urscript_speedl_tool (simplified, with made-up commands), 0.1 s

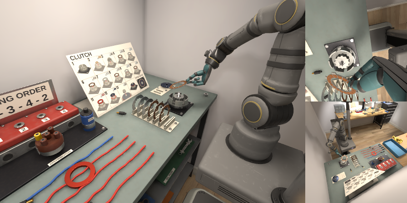R 183 298 696, -94 35 0, 34 90 -26, 0, tips 13 32 105, 14 42 105, 5 38 54. Base. Camera 452, 2 51 86, 100 -3 0

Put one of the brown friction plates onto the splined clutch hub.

speedl(in_tool([0.048, 0.097, 0.002, 0.54, -0.04, -0.36]), a=5)
rq_move(255)
set_thumb([0.000, 0.000, 0.000])
set_index([0.000, 0.000, 0.000])
set_middle([0.000, 0.000, 0.000])
set_base([0.000, 0.000, 0.00])
